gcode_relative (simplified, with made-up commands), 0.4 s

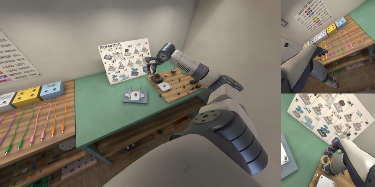R 542 -452 122, 0 0 -100, 99 -13 0, 27, tips 15 20 124, 24 63 126, 6 62 126, -10 42 56, -22 41 51. L 380 400 304, 0 0 -100, -100 0 0, 96, tips 15 12 123, 21 -106 124, 4 -106 125, -13 -107 122, -28 -104 102. Base. Camera 114 -47 530, 55 -40 -73, -59 -81 0

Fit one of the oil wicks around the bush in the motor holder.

T1 G91 G1 X-18.7 Y88.4 Z6.1 A-0.2 B-0.3 C22.4 S12.4
